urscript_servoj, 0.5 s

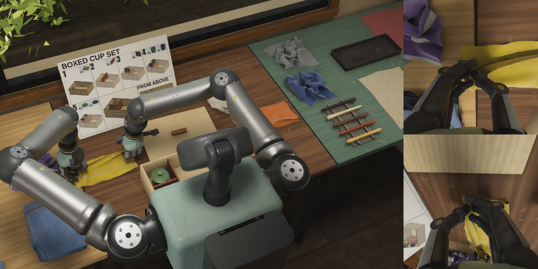R joints 102 0 -114 83 -62 1 -5, 577 69 29, 24 7 -97, -97 1 -24, 0, tips 0 -10 144, 23 -2 145, 0 7 148, -23 1 145. L joints 110 40 -126 96 -66 12 -133, 557 280 31, 1 2 -100, -12 -99 -2, 0, tips 0 8 145, 23 3 145, 0 -9 149, -23 1 145. Torso joints 613. Base. Camera -522 378 1554, 55 -30 -78, -42 -91 5
servoj([1.7804, -0.0028, -1.9873, 1.4548, -1.0798, 0.0189, -0.0929]) # right
rq_move(255) # right
set_thumb([0.000, -0.010, 0.144]) # right
set_index([0.023, -0.002, 0.145]) # right
set_middle([0.000, 0.007, 0.148]) # right
set_ring([-0.023, 0.001, 0.145]) # right
servoj([1.9202, 0.6952, -2.1966, 1.6767, -1.1584, 0.2040, -2.3157]) # left
rq_move(255) # left
set_thumb([0.000, 0.008, 0.145]) # left
set_index([0.023, 0.003, 0.145]) # left
set_middle([0.000, -0.009, 0.149]) # left
set_ring([-0.023, 0.001, 0.145]) # left
set_torso([0.613])
set_base([0.000, 0.000, 0.0000])

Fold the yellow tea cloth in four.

rq_move(211) # right
set_thumb([0.000, -0.020, 0.145]) # right
set_index([0.023, 0.017, 0.147]) # right
set_middle([0.000, 0.019, 0.146]) # right
set_ring([-0.023, 0.018, 0.146]) # right
rq_move(209) # left
set_thumb([0.000, 0.021, 0.145]) # left
set_index([0.023, -0.019, 0.146]) # left
set_middle([0.000, -0.019, 0.146]) # left
set_ring([-0.023, -0.019, 0.146]) # left
set_base([0.000, 0.000, -0.0001])
